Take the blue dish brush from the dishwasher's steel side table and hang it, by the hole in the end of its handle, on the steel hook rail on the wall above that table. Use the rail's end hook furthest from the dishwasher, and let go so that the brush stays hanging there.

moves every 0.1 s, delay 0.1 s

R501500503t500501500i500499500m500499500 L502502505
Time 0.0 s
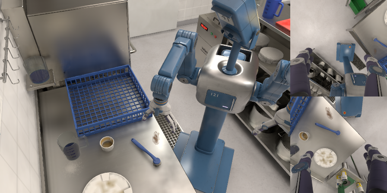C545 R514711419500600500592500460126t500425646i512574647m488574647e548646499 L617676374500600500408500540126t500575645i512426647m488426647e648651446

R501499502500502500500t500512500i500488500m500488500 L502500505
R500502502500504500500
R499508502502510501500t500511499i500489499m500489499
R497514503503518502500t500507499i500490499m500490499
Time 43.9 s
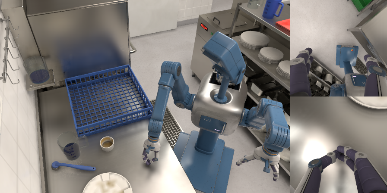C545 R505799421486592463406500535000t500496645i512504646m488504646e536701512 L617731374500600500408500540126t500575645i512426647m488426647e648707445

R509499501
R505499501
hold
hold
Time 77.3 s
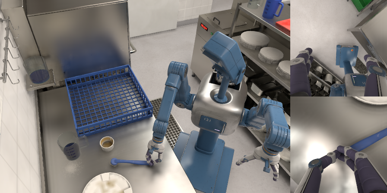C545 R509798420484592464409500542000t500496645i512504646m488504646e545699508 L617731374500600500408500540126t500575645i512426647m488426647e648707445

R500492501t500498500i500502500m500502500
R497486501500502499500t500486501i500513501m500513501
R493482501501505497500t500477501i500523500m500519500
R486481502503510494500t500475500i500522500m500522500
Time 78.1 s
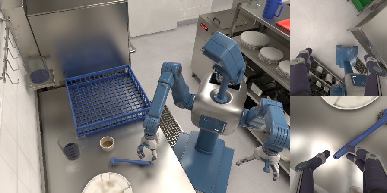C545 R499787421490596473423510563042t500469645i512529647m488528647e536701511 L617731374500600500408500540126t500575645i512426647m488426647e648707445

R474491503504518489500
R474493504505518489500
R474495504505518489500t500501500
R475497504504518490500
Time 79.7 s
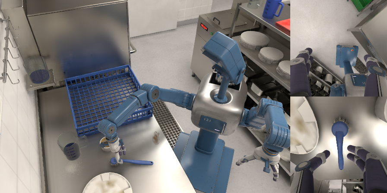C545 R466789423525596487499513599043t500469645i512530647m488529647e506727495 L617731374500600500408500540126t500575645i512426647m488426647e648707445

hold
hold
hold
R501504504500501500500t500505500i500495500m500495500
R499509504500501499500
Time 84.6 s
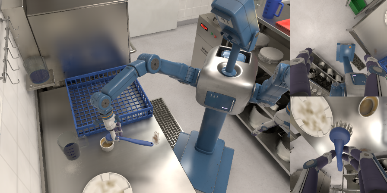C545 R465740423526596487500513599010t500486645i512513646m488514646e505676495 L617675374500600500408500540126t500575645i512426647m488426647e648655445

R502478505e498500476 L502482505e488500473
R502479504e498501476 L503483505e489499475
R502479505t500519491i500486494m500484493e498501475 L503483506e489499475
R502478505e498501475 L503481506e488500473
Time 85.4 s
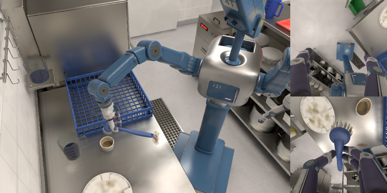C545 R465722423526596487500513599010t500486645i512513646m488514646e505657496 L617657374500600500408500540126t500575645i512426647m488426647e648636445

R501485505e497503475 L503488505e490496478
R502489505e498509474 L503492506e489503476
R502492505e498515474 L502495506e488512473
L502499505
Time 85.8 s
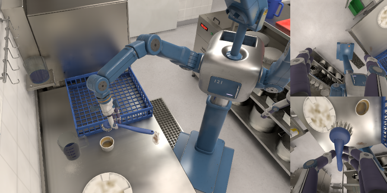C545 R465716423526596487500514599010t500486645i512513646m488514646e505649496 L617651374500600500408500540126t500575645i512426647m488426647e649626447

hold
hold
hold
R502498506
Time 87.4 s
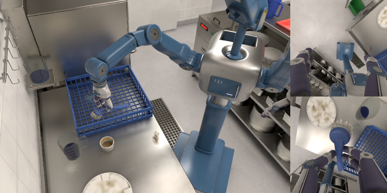C545 R450706440503600497420504559010t500486645i512513646m488514646e504643507 L617651374500600500408500540126t500575645i512426647m488426647e649626447

R483490526505462511500
R484490524506463510500
R484489523507461510500
R485489521508462509500
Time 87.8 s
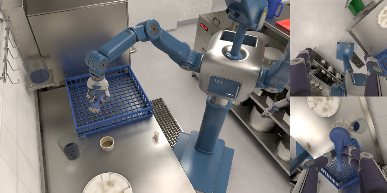C545 R441702449488599501401488504010t500486645i512513646m488514646e504641514 L617651374500600500408500540126t500575645i512426647m488426647e649626447

R485488519509462509500
R486488518511462510500
R486487517512462510500
R487485516513463509500
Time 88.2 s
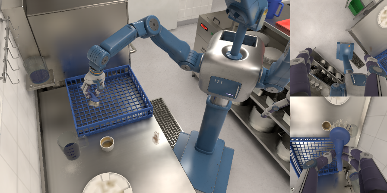C545 R433697455472596503419477446010t500486645i512513646m488514646e504640520 L617651374500600500408500540126t500575645i512426647m488426647e649626447

R487484516514463509500
R487484514515464509500
R487482512516464509500
R488480511517465509500
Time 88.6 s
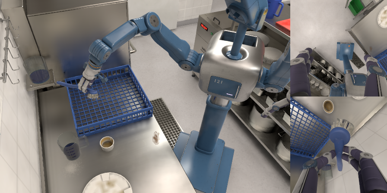C545 R426690459457590502465485407010t500486645i512513646m488514646e504639526 L617651374500600500408500540126t500575645i512426647m488426647e649626447

R488478510518467510500
R489477509518469510500
R491477508516473508500
R492476506514478507500
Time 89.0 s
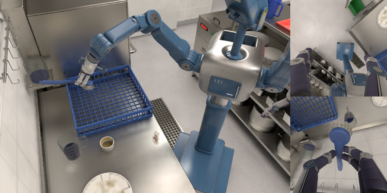C545 R420681461443582500514509401010t500486645i512513646m488514646e505638529 L617651374500600500408500540126t500575645i512426647m488426647e649626447

R493476505511483506500
R496479503507489504500
R499482501504493503500
R501488501
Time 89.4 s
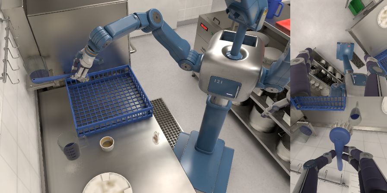C545 R416671461437578497535525410010t500486645i512513646m488514646e507636529 L617651374500600500408500540126t500575645i512426647m488426647e649626447

R502493503
L502502505
R502500505500500500500
hold
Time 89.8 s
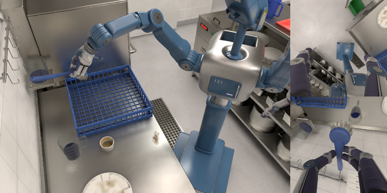C545 R416668460437577497536526411010t500486645i512513646m488514646e508635527 L617651374500600500408500540126t500575645i512426647m488426647e649626447

R502500505
hold
hold
R502497505
R500494505500500500500
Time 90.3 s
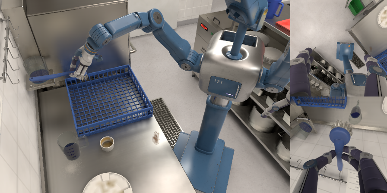C545 R416668460437577497537526411010t500486645i512513646m488514646e508635527 L617651374500600500408500540126t500575645i512426647m488426647e649626447

R497490504500499500500
R494486504500498500500i500487495m500483492
R491486503499498501500
R489489502499498501500
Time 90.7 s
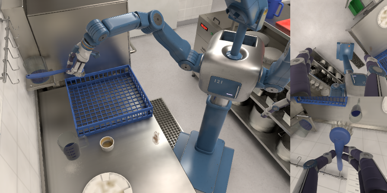C545 R413663460437577495539526412010t500486645i512513646m488514646e508636524 L617651374500600500408500540126t500575645i512426647m488426647e649626447

R487493502500498501500
R487497503500498500500
R491501503500498500500
R495503504
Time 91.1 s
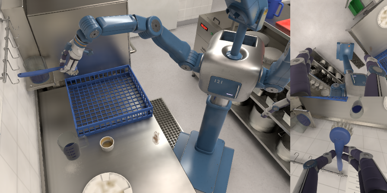C545 R406660458437577492542526413010t500486645i512513646m488513646e506639517 L617651374500600500408500540126t500575645i512426647m488426647e649626447

R499504505
R502503506
hold
hold
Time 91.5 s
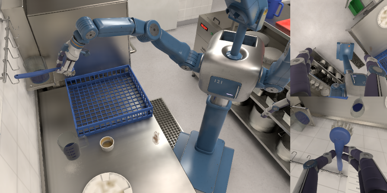C545 R403661458437577492543526413010t500486645i512513646m488513646e504641513 L617651374500600500408500540126t500575645i512426647m488426647e649626447

hold
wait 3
R506503507
hold
hold
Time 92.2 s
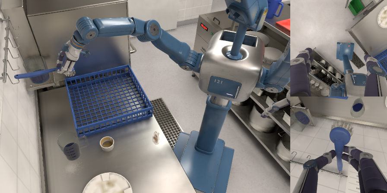C545 R403661458437577492543526413010t500486645i512513646m488513646e504641513 L617651374500600500408500540126t500575645i512426647m488426647e649626447

hold
R506502507500500500500
R505503507
R504504508501499501500
R504506508502499501500
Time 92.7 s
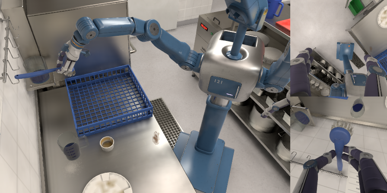C545 R403661458437577492543526414010t500486645i512513646m488513646e504641514 L617651374500600500408500540126t500575645i512426647m488426647e649626447

R504507508
R505508506
R505508506500500500500
R504508506
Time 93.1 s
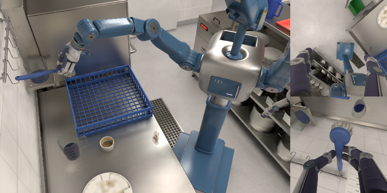C545 R403664458436577492544528415010t500486645i512513646m488513646e504641515 L617651374500600500408500540126t500575645i512426647m488426647e649626447

R504511505499502503500
R504515503498503506500
R503519502496504510500
R502523500494504512500
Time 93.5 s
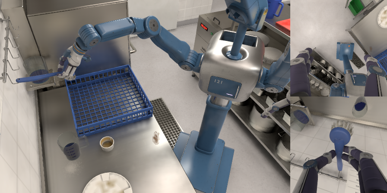C545 R402668458433573492541529414010t500486645i512513646m488513646e504640521 L617651374500600500408500540126t500575645i512426647m488426647e649626447

R501524499494504513500
R499524499494504513500
R497525498494504513500
R496523498494503513500
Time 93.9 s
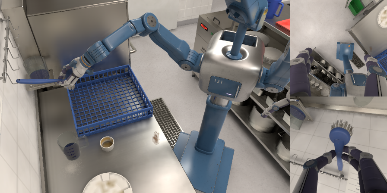C545 R401678455419558490531528409010t500486645i512513646m488514646e501642530 L617651374500600500408500540126t500575645i512426647m488426647e649626447

R495522498494503514500
R493521499494503514500
R491521499494502513500
R490520499494502513500
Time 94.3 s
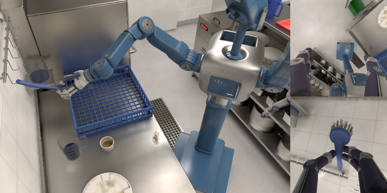C545 R398688451408539489521524405010t500486645i512513646m488513646e497647529 L617651374500600500408500540126t500575645i512426647m488426647e649626447

R488520499494502514500
R487518499494502514500
R486517498494501514500
R486515498495501514500
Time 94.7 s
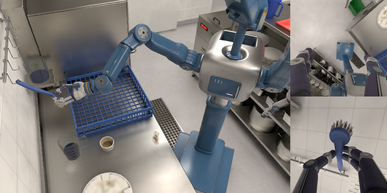C545 R392696448402518489515518403010t500486645i512513646m488514646e493654522 L617651374500600500408500540126t500575645i512426647m488426647e649626447

R484514498495501514500
R483513498495501514500
R482511498496501514500
R482510498496500514500
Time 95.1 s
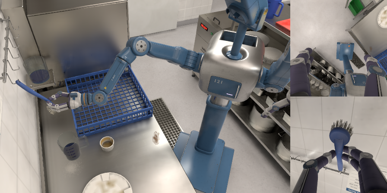C545 R384702444401496489511512401010t500486645i512513646m488514646e490663509 L617651374500600500408500540126t500575645i512426647m488426647e649626447

R483508498496500514500
R484506499497501513500
R488503502497502510500
R495500503498501508500
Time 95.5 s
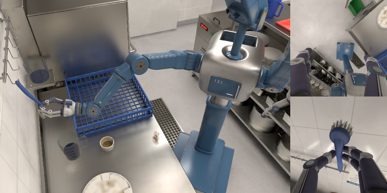C545 R375707441403476489509508401010t500486645i512513646m488513646e490680495 L617651374500600500408500540126t500575645i512426647m488426647e649626447

R502498504499501506500
R505497506499501503500
hold
hold
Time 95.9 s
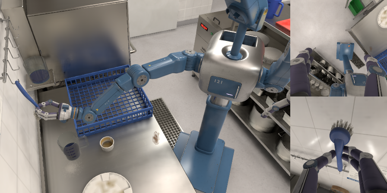C545 R371708440406468491508505400010t500486645i512513646m488513646e491692489 L617651374500600500408500540126t500575645i512426647m488426647e649626447

hold
hold
hold
R509495510
hold
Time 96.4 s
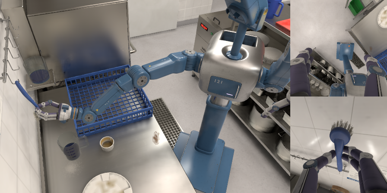C545 R372708439406468491508505400010t500486645i512513646m488513646e491693489 L617651374500600500408500540126t500575645i512426647m488426647e649626447

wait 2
Rt500515493i500490497m500487495
R508495510t500505498i500497499m500496499
R509495510t500499500i500501500m500501500
R509495510t500497500i500503500m500503500
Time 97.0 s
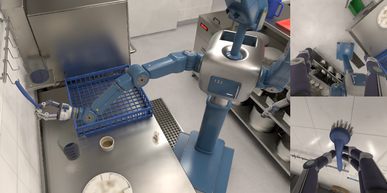C545 R372708440406468491508505400010t500486645i512514646m488514646e491691490 L617651374500600500408500540126t500575645i512426647m488426647e649626447

R509496510t500495500i500505500m500505500
R511497511501501499500t500482500i500518500m500518500
R517498512502502496500t500471500i500528500m500528500
R523499513503503494500t500475500
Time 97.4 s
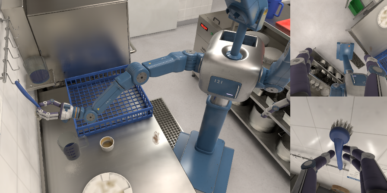C545 R374708440406469490508505400023t500479645i512520647m488520646e491687491 L617651374500600500408500540126t500575645i512426647m488426647e649626447

R530499516503504493500
R535499516503504492500
R536499517503505491500
R534500516503505492500
